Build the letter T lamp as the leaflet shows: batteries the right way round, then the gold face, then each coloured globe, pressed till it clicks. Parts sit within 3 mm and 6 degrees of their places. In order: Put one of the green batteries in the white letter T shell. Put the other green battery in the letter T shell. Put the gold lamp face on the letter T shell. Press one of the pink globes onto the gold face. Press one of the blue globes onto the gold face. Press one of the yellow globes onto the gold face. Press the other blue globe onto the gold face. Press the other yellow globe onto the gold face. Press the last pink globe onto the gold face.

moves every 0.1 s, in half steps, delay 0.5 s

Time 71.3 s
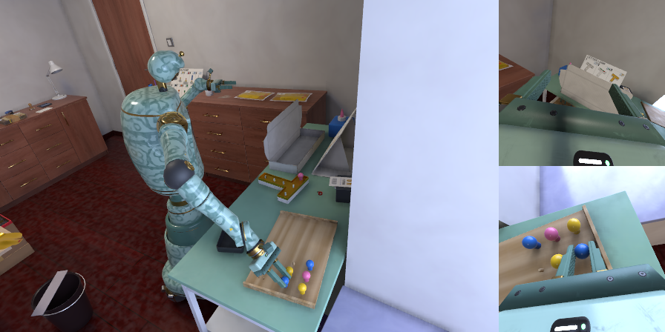C531 R506707409558571460444499417025e432609437 L466621697598508484485493401110e353654685

R509498612500478500500
R508500614500478500500
R508500614500480500500
R509500612502480501500
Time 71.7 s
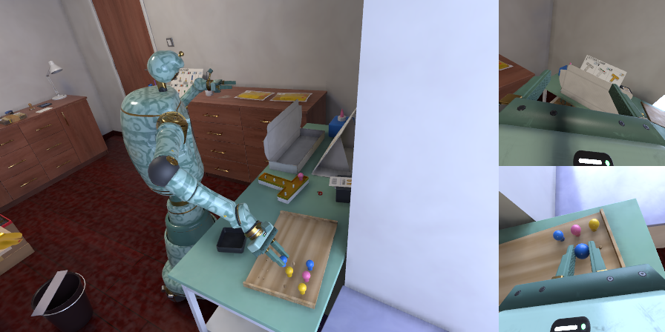C531 R508696426562571467453500412025e425604436 L465621697598508484485493401110e353654685

R507502612502478501500
R506502614500478500500
R507500612500480500500
R509500612500480500500
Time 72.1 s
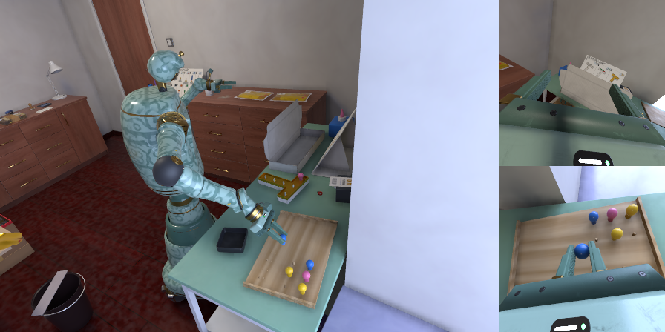C531 R510696451567571477468499405025e430606436 L465621697598508484485493401110e353654685

R506502614502478501500
R506502614502478501500
R507500612500478500500e563524536
R507500612500480500500
